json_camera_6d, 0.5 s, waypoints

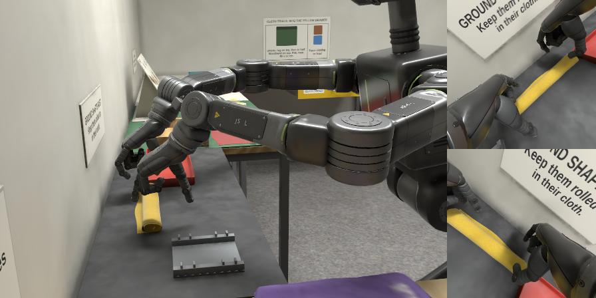R -197 67 1136, 7 99 14, -94 11 -31, 36, tips 15 12 112, 15 82 113, 6 43 74, -10 40 66, -21 39 60. L -130 102 985, 4 92 39, 100 0 -9, 71, tips 16 12 123, 15 -105 124, 6 -43 75, -10 -40 67, -21 -39 61. Base. Camera 1212, -3 -96 -26
{"right": {"position": [-0.197, 0.067, 1.136], "rotation": [0.325, 0.105, -0.940, -0.943, 0.114, -0.314], "gripper": 0.036, "thumb": [0.015, 0.012, 0.112], "index": [0.015, 0.082, 0.113], "middle": [0.006, 0.043, 0.074], "ring": [-0.010, 0.040, 0.066], "little": [-0.021, 0.039, 0.060]}, "left": {"position": [-0.130, 0.102, 0.985], "rotation": [0.082, -0.395, 0.915, 0.996, -0.002, -0.090], "gripper": 0.071, "thumb": [0.016, 0.012, 0.123], "index": [0.015, -0.105, 0.124], "middle": [0.006, -0.043, 0.075], "ring": [-0.010, -0.040, 0.067], "little": [-0.021, -0.039, 0.061]}, "base": [0.000, 0.000, 0.000]}

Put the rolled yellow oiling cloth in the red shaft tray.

{"right": {"position": [-0.192, 0.068, 1.132], "rotation": [0.325, 0.105, -0.940, -0.943, 0.114, -0.314], "gripper": 0.036, "thumb": [0.015, 0.011, 0.112], "index": [0.015, 0.082, 0.113], "middle": [0.006, 0.043, 0.075], "ring": [-0.010, 0.040, 0.066], "little": [-0.021, 0.039, 0.060]}, "left": {"position": [-0.138, 0.102, 0.987], "rotation": [0.082, -0.395, 0.915, 0.996, -0.002, -0.090], "gripper": 0.049, "thumb": [0.015, -0.004, 0.124], "index": [0.015, -0.087, 0.121], "middle": [0.006, -0.044, 0.075], "ring": [-0.010, -0.040, 0.067], "little": [-0.021, -0.039, 0.059]}, "base": [0.000, 0.000, 0.000]}
